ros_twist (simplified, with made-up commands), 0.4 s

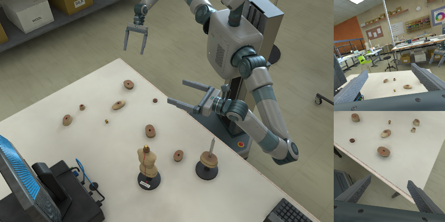R 492 -399 853, 42 47 -78, 75 -66 0, 108. L 497 304 1160, 63 -77 -7, -77 -62 -10, 128. Base. Camera 864 1063 2048, -24 -59 -77, -92 38 0

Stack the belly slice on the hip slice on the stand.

right_twist: {linear: {x: 0.000, y: -0.001, z: 0.000}, angular: {x: 0.00, y: 0.00, z: 0.00}}
right_gripper: {position: 0.108}
left_twist: {linear: {x: -0.001, y: -0.001, z: 0.001}, angular: {x: 0.00, y: 0.00, z: 0.00}}
left_gripper: {position: 0.128}
cmd_vel: {linear: {x: 0.160, y: -0.274}, angular: {z: 0.065}}
